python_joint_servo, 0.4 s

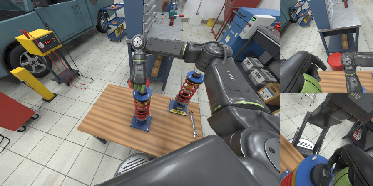R joints 94 35 -94 84 129 -100 -105, 419 -154 1033, 0 0 -100, -92 39 0, 7, tips 17 31 106, 18 62 108, 7 44 73, -10 40 65, -21 39 58. L joints 124 18 -61 84 95 -96 71, 405 -35 1403, -8 -36 -93, -98 20 0, 44, tips 15 -6 124, 15 -87 126, 6 -43 74, -10 -40 66, -22 -39 60. Torso joints 458. Base. Camera 96 -27 1422, 60 -22 -77, -34 -94 0
right.servo_j([1.641, 0.617, -1.634, 1.471, 2.244, -1.748, -1.841])
right.gripper.move(0.007)
right.move_thumb(0.017, 0.031, 0.106)
right.move_index(0.018, 0.062, 0.108)
right.move_middle(0.007, 0.044, 0.073)
right.move_ring(-0.010, 0.040, 0.065)
right.move_little(-0.021, 0.039, 0.058)
left.servo_j([2.156, 0.306, -1.066, 1.469, 1.658, -1.669, 1.248])
left.gripper.move(0.044)
left.move_thumb(0.015, -0.006, 0.124)
left.move_index(0.015, -0.087, 0.126)
left.move_middle(0.006, -0.043, 0.074)
left.move_ring(-0.010, -0.040, 0.066)
left.move_little(-0.022, -0.039, 0.060)
torso.move(0.458)
base.move(0.000, 0.000, 0.000)

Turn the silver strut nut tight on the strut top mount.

right.servo_j([1.629, 0.730, -1.622, 1.556, 2.257, -1.560, -1.573])
right.gripper.move(0.000)
right.move_thumb(0.018, 0.037, 0.104)
right.move_index(0.019, 0.054, 0.105)
right.move_middle(0.007, 0.044, 0.069)
right.move_ring(-0.010, 0.040, 0.060)
right.move_little(-0.021, 0.040, 0.055)
left.servo_j([2.154, 0.306, -1.067, 1.474, 1.657, -1.667, 1.251])
left.gripper.move(0.045)
left.move_thumb(0.014, -0.006, 0.125)
left.move_ring(-0.010, -0.040, 0.065)
left.move_little(-0.021, -0.039, 0.060)
torso.move(0.460)
